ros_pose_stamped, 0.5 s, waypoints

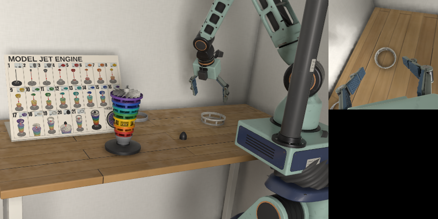R 526 -33 886, 27 -42 -86, -84 -55 0, 124. Base. Camera -768 911 1300, 83 -47 -30, -46 -88 10
pose: {position: {x: 0.5263, y: -0.0329, z: 0.8859}, orientation: {x: 0.849, y: -0.459, z: 0.229, w: 0.125}}
gripper: {position: 0.1239}
base: {forward: 0.0000, left: 0.0000, turn_left: 0.000}

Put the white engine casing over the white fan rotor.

pose: {position: {x: 0.5438, y: -0.0776, z: 0.8262}, orientation: {x: 0.827, y: -0.497, z: 0.226, w: 0.134}}
base: {forward: -0.0001, left: 0.0002, turn_left: 0.000}
